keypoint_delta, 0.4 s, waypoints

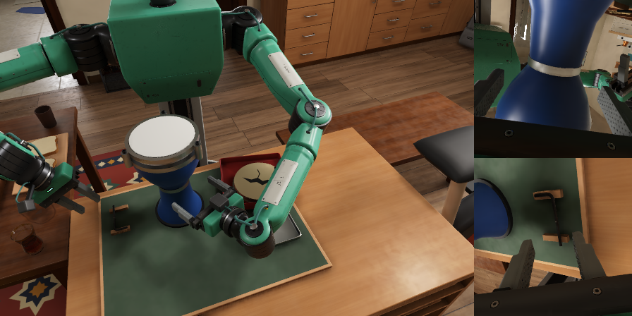R -414 642 540, 47 87 12, -83 49 -29, 44. L -130 618 542, -73 6 68, -68 1 -73, 108. Base. Camera 753, -3 68 74, 100 4 0

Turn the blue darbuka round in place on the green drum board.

R498496499500500501500500501 L487514502502482506506483502 B500500500
